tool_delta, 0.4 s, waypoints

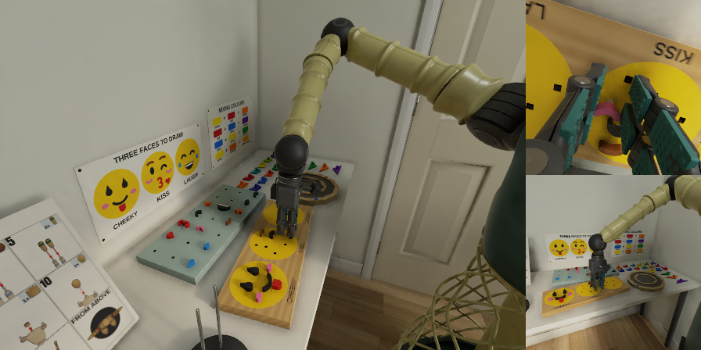R 72 456 601, 0 100 0, -28 -1 -96, 26. Base. Camera 510, 0 43 90, 100 0 0

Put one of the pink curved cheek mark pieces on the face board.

R500500507500500500492 B500500500
